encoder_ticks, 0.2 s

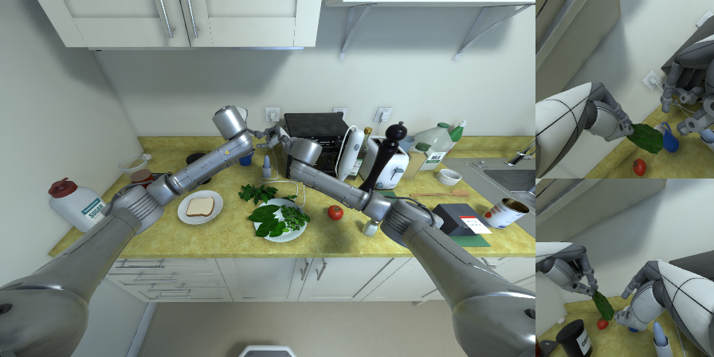R joints 54 31 -53 86 10 -23 107, 805 33 277, 27 84 -47, 93 -11 34, 15, tips 15 29 134, 17 72 135, 7 47 80, -11 44 72. L joints 58 29 -44 93 4 -76 51, 822 112 317, 51 15 -85, -86 11 -50, 0, tips 17 -42 135, 20 -55 136, 7 -48 68, -12 -47 60. Torso joints 859. Base. Head 0 41. Camera 142 0 655, 75 0 -66, 0 -100 0
2657,2401,1442,3021,2165,1789,3262,15,15,29,134,17,72,135,7,47,80,-11,44,72,2713,2374,1544,3107,2092,1186,2623,0,17,-42,135,20,-55,136,7,-48,68,-12,-47,60,859,0,0,2048,2049,2518

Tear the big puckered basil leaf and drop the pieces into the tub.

2661,2395,1439,3013,2165,1789,3260,15,15,29,134,16,72,135,7,48,80,-11,44,72,2710,2378,1546,3105,2095,1193,2622,0,19,-58,129,21,-38,129,7,-48,67,-12,-47,60,859,4,9,2060,2049,2518
